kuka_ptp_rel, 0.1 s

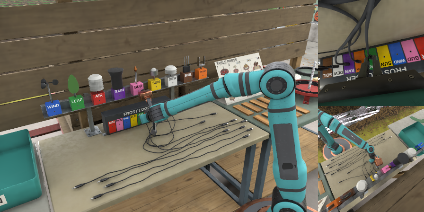R joints -33 9 111 -71 31 91, 780 334 59, 82 -5 -57, 6 100 0, 10. Camera -346 925 768, 76 -47 -44, -54 -84 -4

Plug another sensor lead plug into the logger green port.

PTP_REL {A1 0.13, A2 0.11, A3 -0.24, A4 0.20, A5 -0.06, A6 -0.31}
GRIP(0.0)
